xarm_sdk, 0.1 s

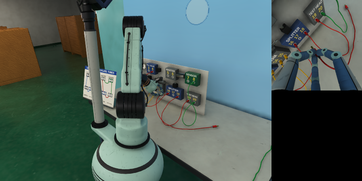R 438 225 181, 65 -25 -72, -76 -24 -60, 5, tips 0 -10 146, 7 2 143, -13 0 144. Base. Camera -413 -542 738, 57 71 -41, 76 -65 -7
arm.set_servo_cartesian([438.5, 225.2, 180.9, -140.1, -20.4, -88.9])
arm.set_gripper_position(27)
arm.move_thumb(0.0, -10.4, 145.8)
arm.move_index(7.3, 2.1, 142.6)
arm.move_middle(-12.8, -0.1, 143.5)
base.move(0.0, 0.0, 0.0)

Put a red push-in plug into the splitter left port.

arm.set_servo_cartesian([483.2, 245.1, 158.1, -138.5, -20.2, -87.9])
arm.set_gripper_position(29)
arm.move_thumb(0.0, -5.8, 143.9)
arm.move_index(-13.8, -5.6, 126.6)
arm.move_middle(9.1, -3.8, 130.3)
base.move(0.1, 0.0, 0.0)
